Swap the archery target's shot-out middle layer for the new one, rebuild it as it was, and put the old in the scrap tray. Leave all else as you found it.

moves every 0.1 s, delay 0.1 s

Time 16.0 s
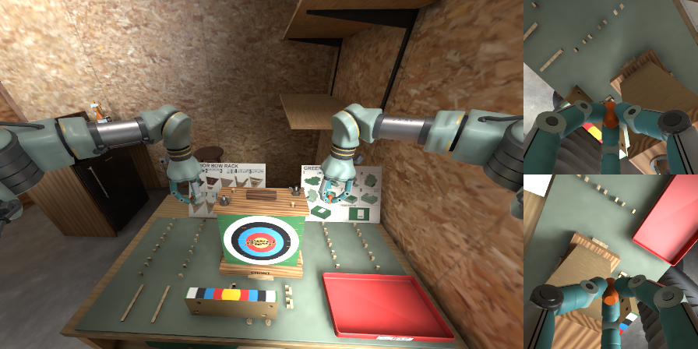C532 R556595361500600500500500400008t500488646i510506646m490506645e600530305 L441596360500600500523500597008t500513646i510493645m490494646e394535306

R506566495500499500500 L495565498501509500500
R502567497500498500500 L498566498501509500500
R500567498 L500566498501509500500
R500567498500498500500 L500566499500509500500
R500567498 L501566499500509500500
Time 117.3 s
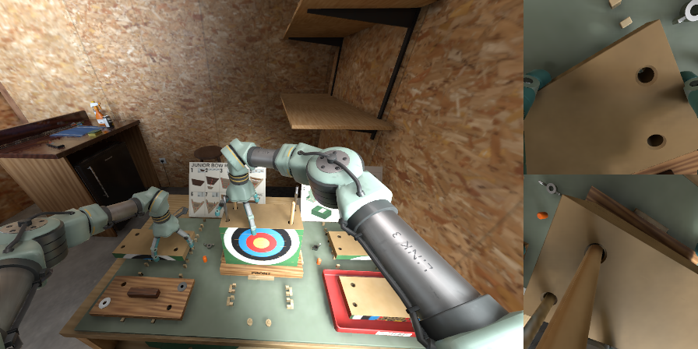C532 R482610366502600500600498497142t500409641i579545641m421545641e534542318 L407652367500600500600500497131t500574648i564466648m435465647e387571302

R502440497 L510433498
R503436497t500496497i504502497m496502497 L511431499t500486503i455512501m546513501
R506440497t500490493i509505493m491505493 L511430499
R511449497t500491493 L511430499
R522465497 L511431498t500487503i454511501m547513501
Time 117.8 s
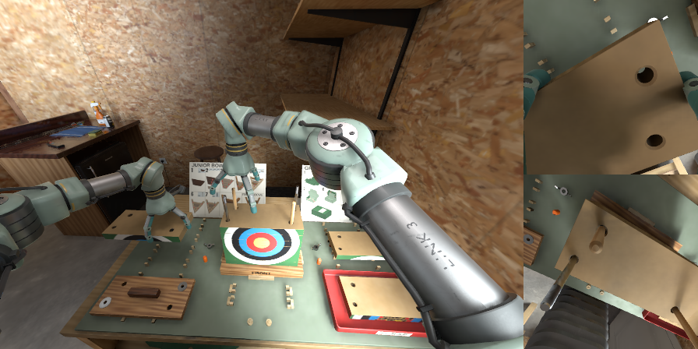C532 R482587366502600501600498497142t500403637i584548637m416548638e531530315 L411626367500600501600500496131t500574648i564466648m435465647e385558301

R535478496 L512431499
R551490495 L515433499t500489503m548513501
R562497495 L521435499i453511500
R569500495 L529440498m548513500
R570500494 L537445498t500490502i453510500m549512501
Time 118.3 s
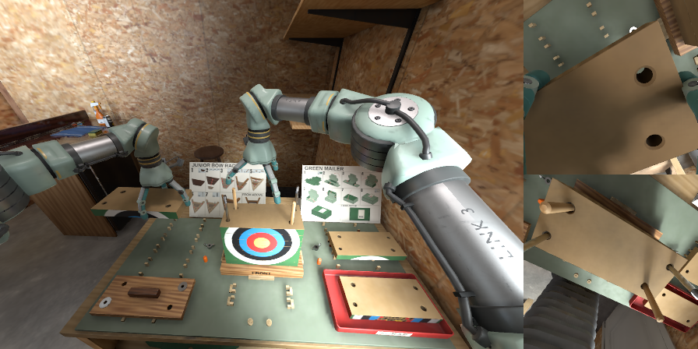C532 R504580366502600501600498497142t500399634i587550634m413550635e553520314 L419595367500600500600500496132t500574648i564465648m435464647e389539302

R570500494 L545453497t500491502
R570499495 L551460497
R570500495 L557470496t501492501i452510500m550512500
R570500495 L562479496t501493501
R570500495 L566489496i452509500m550511500
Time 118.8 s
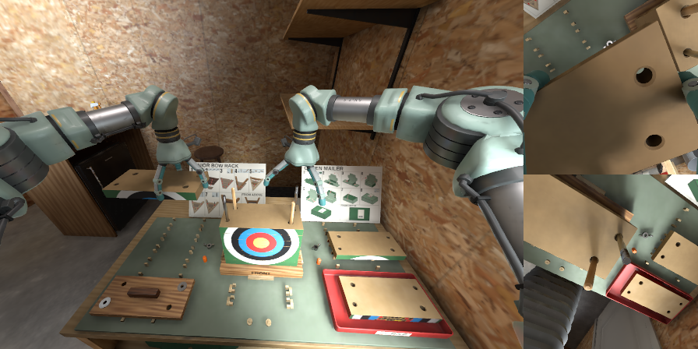C532 R534580364502600501600498497142t500399634i587550634m413550635e579518310 L440579367500600500600500497132t500574648i564465648m435464647e401529308

R570501496 L568494496t501494502e544501523
R569504497 L568497496i451508500m551511500
R566509500500500500500 L568498495t501495502
R562516504 L568498496t501495501
R558524509 L568499496t501495501
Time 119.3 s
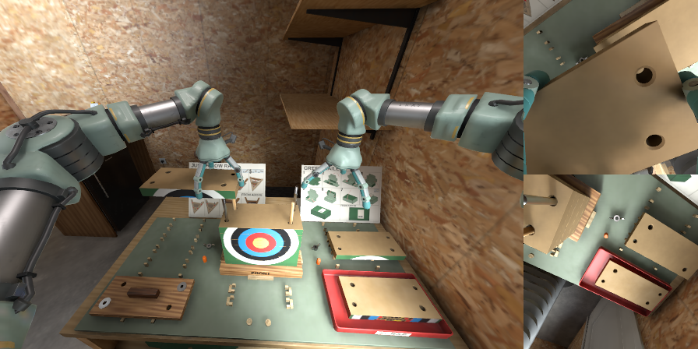C532 R563583365502600501600499497142t500399634i587550634m413550635e598521303 L470578366500600500600500497132t500574648i564465648m435464647e419529317

R553533513 L568499496t501495501
R549540514 L567499495t501495501
R541547513 L567498495t501495501
R533552511500500500500 L565498495t501495501
R523558507 L560498495t501495501
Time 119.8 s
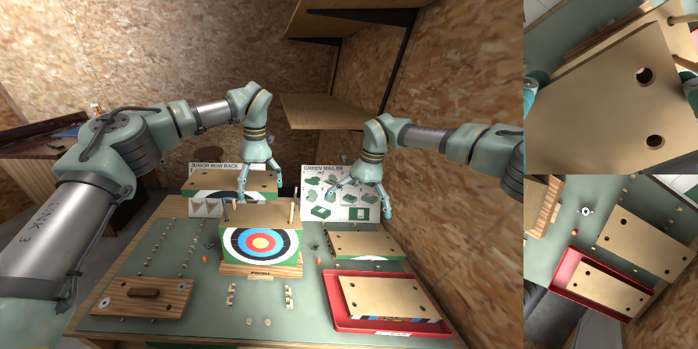C532 R582599371502600500600498497142t500399634i587550634m413550635e603530303 L497578365500600500600500496132t500574648i564465648m435464647e439528320

R517562505 L552498495t501495501
R512564503 L538498496t501495501
R511565503501500501500 L524498497t501495501
R510562503 L510498498t501495501
R509558502 Lt501496501i450508499
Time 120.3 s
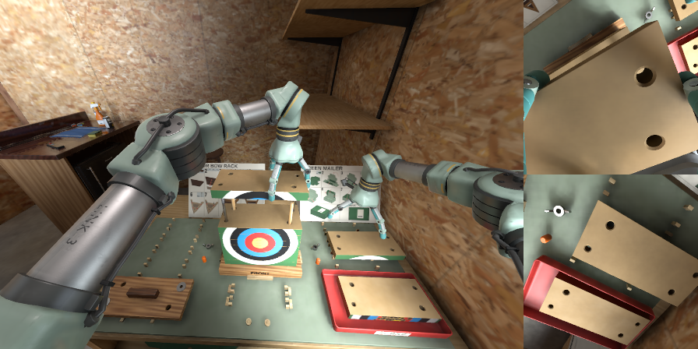C532 R590628374500600500600500497142t500399634i587550634m413550635e604548306 L516578365500600500600500497132t500574648i564465648m435464647e461529319

R507547501500500500500 L499498497t501496501
R505535500 L498498497t501496501
R502518500 Lt501496501
R501507499 Lt501496501
Lt501496501
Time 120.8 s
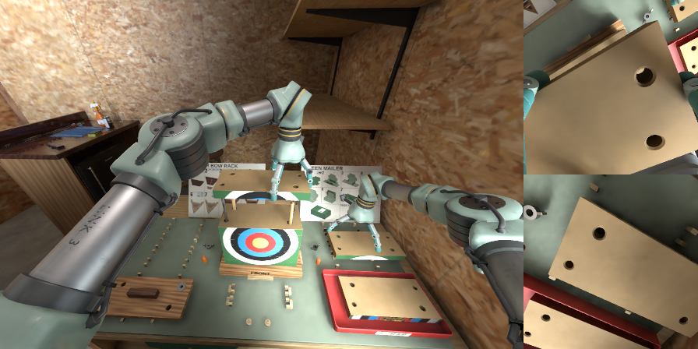C532 R593646375500600500600500497142t500399634i587550634m413550635e602562308 L517578365500600500600500496132t500574648i564465648m435464647e463529319

Lt501496501
Lt501496501
Lt501496501
Lt501496501
L497499498t501496501
L496499497t501496501
L495499497t501496501m552511500
L496499497t501496501
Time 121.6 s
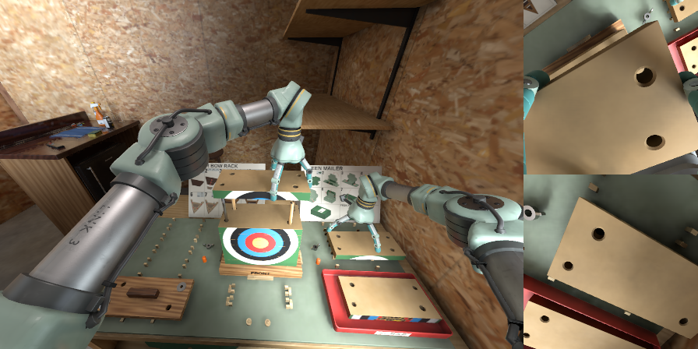C532 R593646375500600500600500497142t500399634i587550634m413550635e602562308 L517578365500600500600500496132t500574648i564465648m435464647e462529319

Lt501496501
Lt501496501
Lt501497501
Rt500501501i499499501 Lt501497501
R499502497t500503502i496498503m503498502 L498500498t501497501
R499507497t500500501i499500500m499500499 L498502498500499501500t501496501
R500518497t500504503i494497504m505497503 L498506498501499501500t501496501
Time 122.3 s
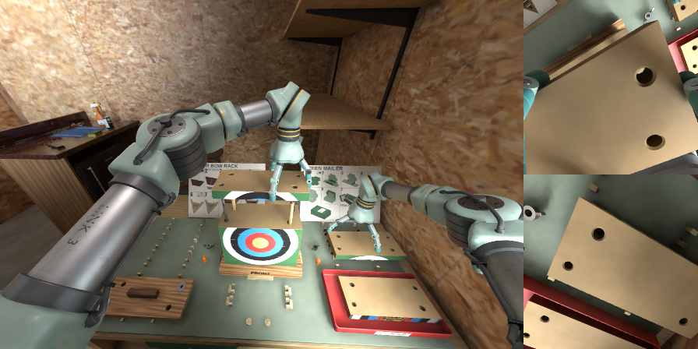C532 R593646375500600500600500497142t500400635i586550635m413550635e602562309 L516579365500600500600500496132t500575648i564465648m435464648e462529319

R501528498500499500500t500501501i501500500m501500501 L498511498t501497501
R501536498i501500500m501500501 L498519498t501497501
R501538498501499500500t500501501i500500501m501500501 L498527498t501497501m552512500
R500533498501499500500t500510507i491495507m509495507 L498535498t501497501e497529507
R500526497t500512508i488493509m512493509 L498541498t501497501
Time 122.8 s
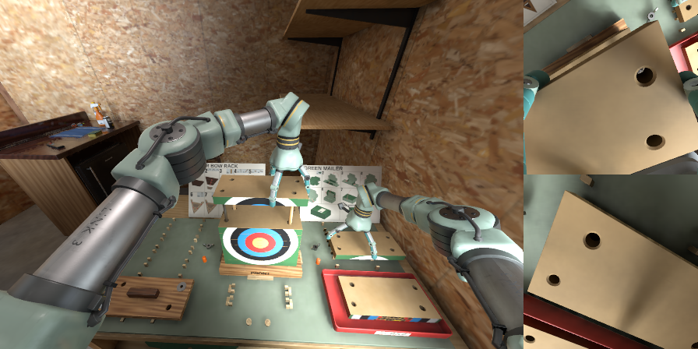C532 R594660375500600500600500498142t500403637i585549637m415549637e597574310 L516587365500600501600500497132t500575648i564465648m435464648e460535321

R500515497t500512507i488493508m511493508 L498544497t501497501
R498508497t500510505i488493505m511493505 L498544497t501497501i453512501m548515501
R499502497t500496498i489494503m511494503 L498536497t501499501i481507504m521505504
Ri491495501m509495501 L499527498t500501500i500499500m500499500
Rt500499499i497499501m503498501 L499515498t500501500i501498500m499498500
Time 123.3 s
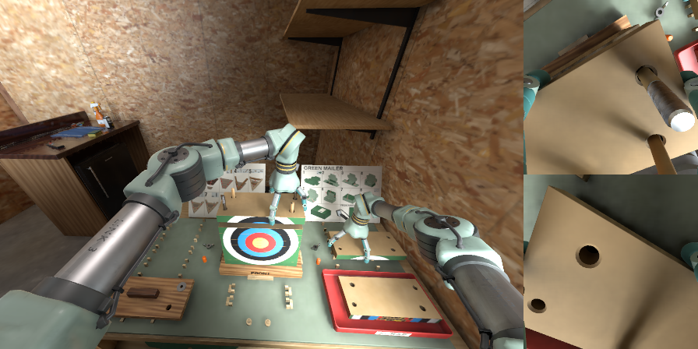C532 R595667375500600500600500498142t500415645i568539646m431540646e595577310 L516604365500600501600500497133t500576647i565466648m435465648e458546324

Rt500514505i482490505m518490505 L499508498t500502500i501497500m498498500
Rt500526508i466482505m534482506 L498502498t500504500i502497500m498498500
Rt500529507i458477502m543477503 L498501498t500510496i508493496m492494496
R498499497i458479502 Lt500512494i513490492m488491493
Ri457482501m543482501 Li512491492m491493495
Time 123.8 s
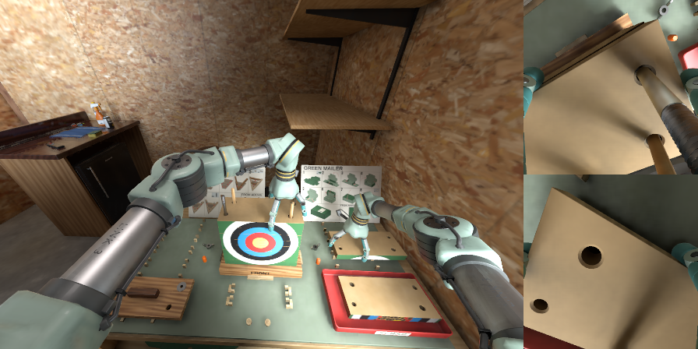C532 R594666376500600500600500498135t500420646i565533648m435533648e595577311 L516609365499600501600501497142t500582647i570462647m430461647e458549325

R499499497t500521504i456483501m544483501 Li505496496
R499497497i456484501 Lm499499499
R498490497t500519504i456484501m544484501 L499495499
R498481497i457486502m543485502 L499489498
R497467497i456486501 L498477498
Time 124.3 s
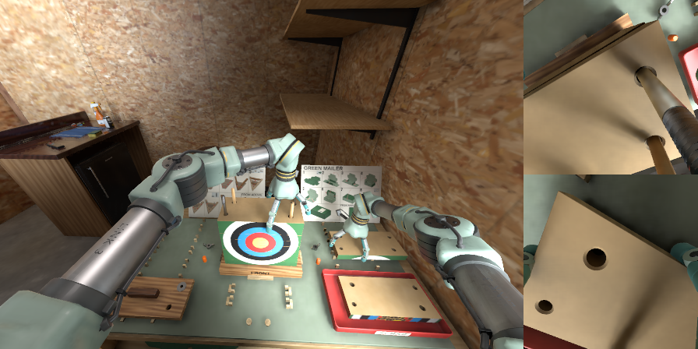C532 R594665375500600500600500498132t500424647i565533648m435533648e596575310 L516609365499600501600501497142t500591641i579455641m421455642e458548324

R495454496t500517503i454486500m544486501 L498465497
R493443495 L497452497
R492436495t500515503i455486501m545486501 L498444497t500501499i501499499m499499499
R491432495 L495445497500499500500t500510493i509495494m492495493
R489430495t500514503i455487501m545487501 L490452497500497499500i509495494
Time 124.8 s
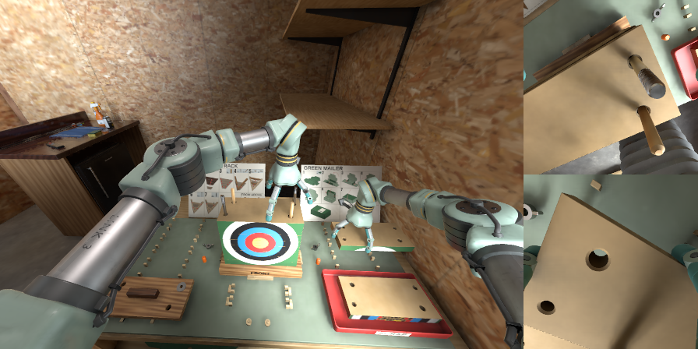C532 R592648374500600501600500498131t500425647i564534648m435534648e603563308 L516594365499600501600501497142t500591641i579454641m421454641e458539322

R489430494 L478467497500492499500i507496494m493496494
R488430494 L464480496500487499500
R488430495t500512503i454488501m546488501 L449491494500482500500t500501499e453499503
R487430495 L438497493500478500500e444504503
R484432494 L432500492500475500500e439507500
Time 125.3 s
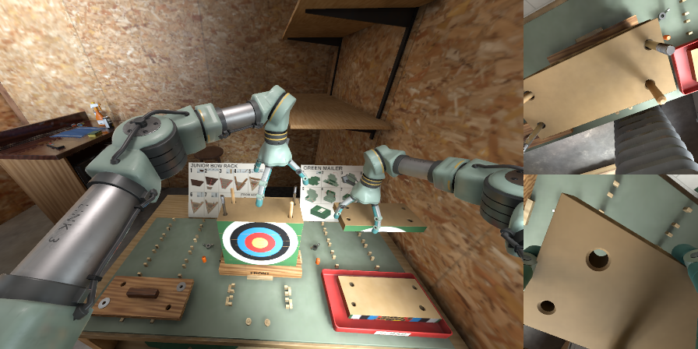C532 R588618373499600501600501498132t500425647i565535648m435535648e606544305 L505580364500600501599500511142t500601634i587450634m413450634e448530321

R480436493t500511502i453488500m547488501 L431500492499474500500
R472442491t500510502i452489500 L431500492499474500500
R463447489m547489501 L432500492499475500500
R453454488500501499500t500509502m548489501 L432500491500475500500
R446460488i452489500 L431500492500475500500
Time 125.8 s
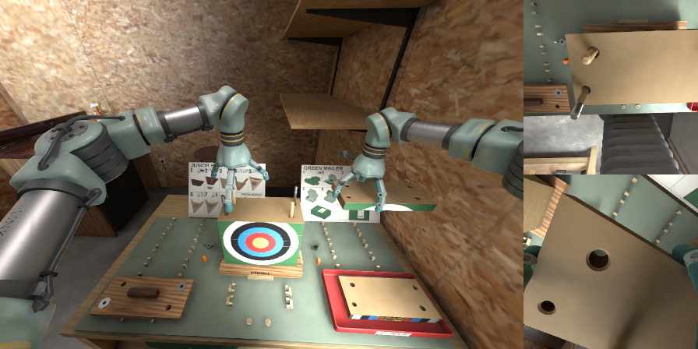C532 R577589370499600501600501498132t500425647i565535648m435535648e601525302 L474580361500600500586500551142t500601634i587450634m412449634e415532316

R440469490t500508502 L430500492500474500500
R437477492t500507502i451490500m549490501 L430500493499474500500
R435486495 L432501491499474500500
R433493497t500506502 L434503488499475500500e458512476
R432497498499501500500i450491500 L437506483500476500500
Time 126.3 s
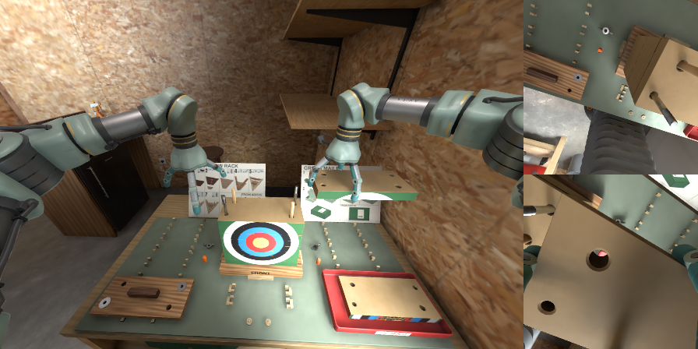C532 R551578367500600501600500497132t500425647i564535648m435535648e588519307 L444581357500600500560500580142t500601634i587450634m412449634e394535305

R432499499t500506501m550491500 L439510478500476501500
R432499498t500505501 L442515472500477501500
R432498498 L444518467500477501500
R433498498t500504501 L446519464500477500500
R433498498 L446519464500477500500
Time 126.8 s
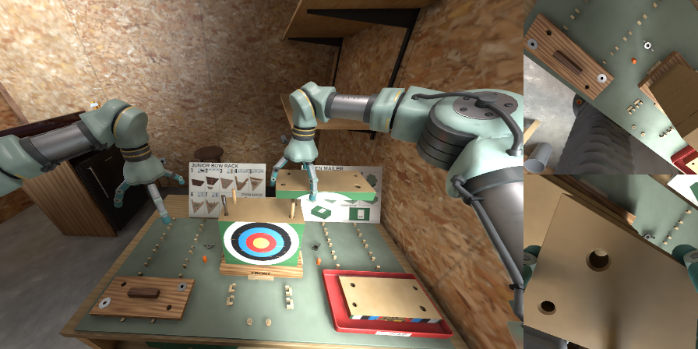C532 R524578366500600499600500496132t500425647i564535648m435535648e570519312 L420587348500600500531500595142t500601634i587450634m412449634e378541292

R433498498 L448520464500477500500
R434498498 L449521466500477500500
R438499498 L455525469500474500500
R445499498m551491500 L462530474499471500500
R457498498 L472537481499467501500
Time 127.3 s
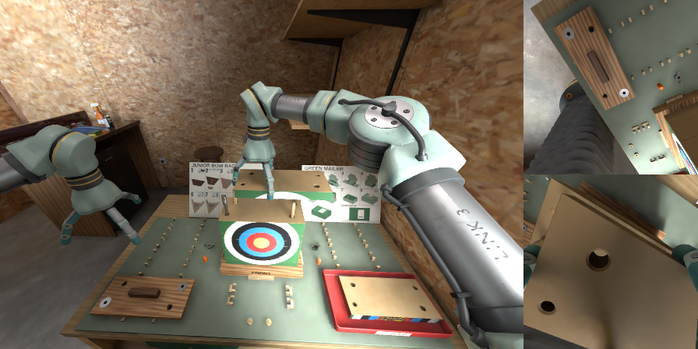C532 R491578366500600499600500496132t500425647i564535648m435535648e537524314 L395598332501600500490500599142t500601634i587450634m412449634e362552268

R471498498 L481543487500464501500
R485498498t500504501 L488548492500461501500
R496499497 L492550493500459500500
L493551495500458500500
Ri449491500 L493551494500458500500
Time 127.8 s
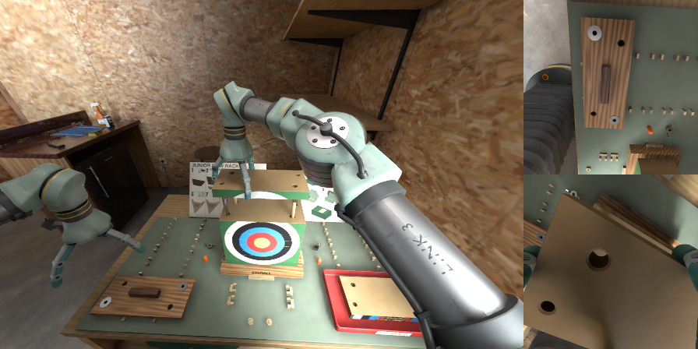C532 R481578367500600499600500497132t500425647i564535648m435535648e526527312 L388616328500600500443500582142t500601634i587450634m412449634e360558263

R503498496501500499500 L492551494501458500500
L491551494501458500500
Rt500503501 L491548495501460500500
L493543495500464500500
L496533496500472500500
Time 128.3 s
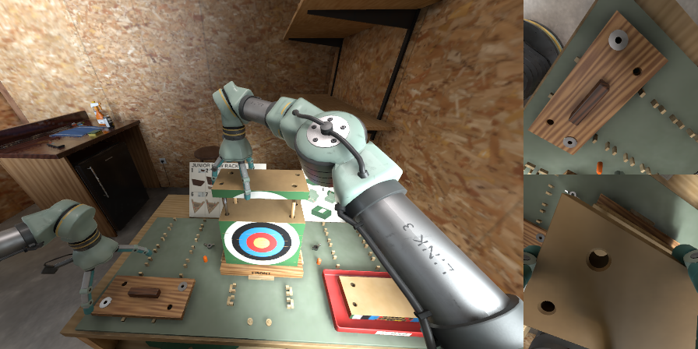C532 R480578367500600500600500497133t500424647i564535648m435535648e526527312 L383642326500600500404500526142t500601634i587450634m412449634e360566261

L498523497500481500500
L499512498500489501500
hold
hold
hold
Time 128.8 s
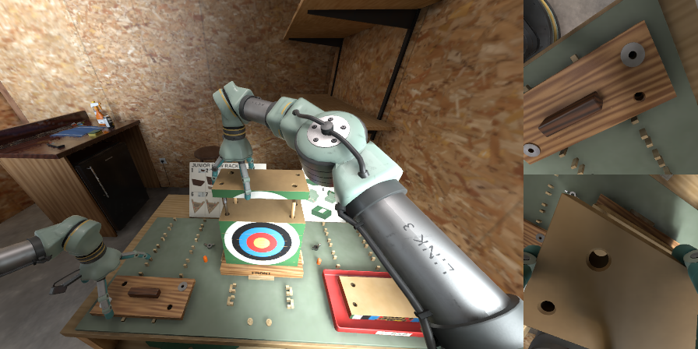C532 R480578367500600500600500497133t500424647i564535648m435535648e526527312 L382650325500600499400500503142t500601634i587450634m412449634e360568262

hold
Rt500503501
L502498499
L503497499
L505497499
Ri449490500 L504497499
hold
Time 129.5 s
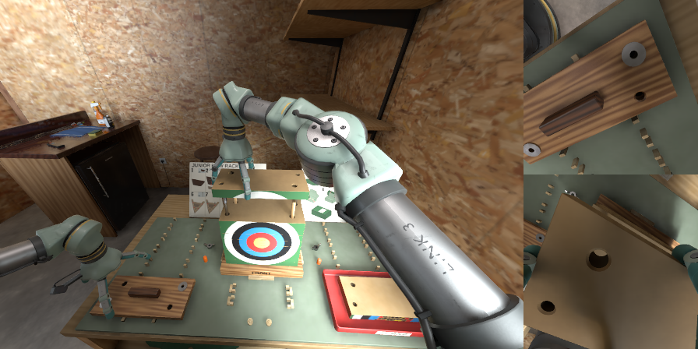C532 R480578367500600500600500497133t500424647i564535648m435535648e526527312 L382650325500600499400500503142t500601634i587450634m412449634e360568262

hold
R503500496 L501503499t500501499i501499499m499499499
R503503496 L501510499
R504508497 L501522499e504507509
R504513497 L502532499e505510510
R504520497 L501537499501500500500
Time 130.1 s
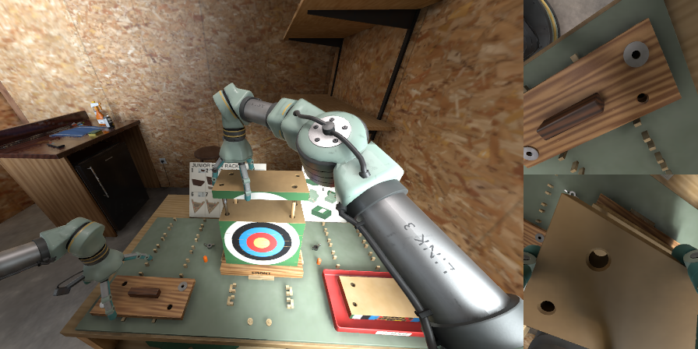C532 R481580367500600500600500497133t500424647i564535648m435535648e528528313 L383655325500600499400500503142t500602633i587450634m412449634e361570264

R503526497 L501538499t500495504i496503504m504503504
R502532496 L501531499t500487510i489506509m511506509
R501536497m551490500 L501523499t500487509m510506508
R501535497 L501513499t500487508i489506508m511507508
R501532497t500502500i460487502m540487502 L501507499t500497501i489507506m511507506
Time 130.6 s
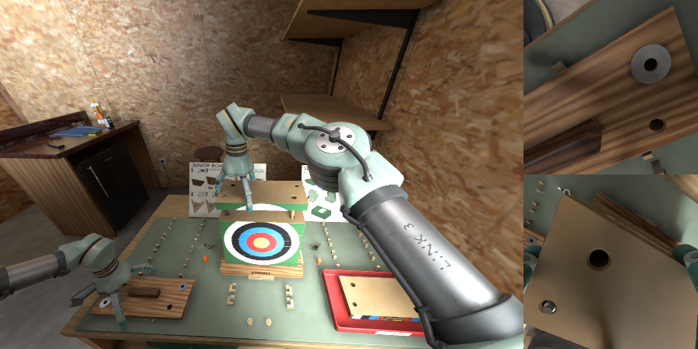C532 R481592367500600500600500496133t500425647i565535648m435536648e531532316 L383669325500600500400500503142t500592641i580454641m420453640e363575267

R501524497t500501500i487497503m513497503 Lt500502499i489506504m510506505
R501515497t500499500i500500501m499500500 Li491506502m509505502
R500512497t500497500i501501500m499502500 L501499499i489506501m510506501
R501508498t500496500i501501501m498502501 Lm511506500
R502503498500500502500t500495500i499501501m498502500 Lt500490504i491505503m509505503
